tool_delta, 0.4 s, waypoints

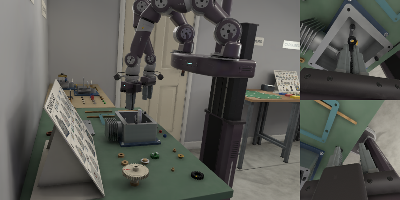R 7 295 1331, 1 100 0, 50 0 86, 40. L -71 292 1077, 0 100 -1, 66 0 75, 8. Base. Camera 426, 2 23 97, 100 -8 0

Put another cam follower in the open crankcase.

R499500500 L509503542500501500492 B500500500
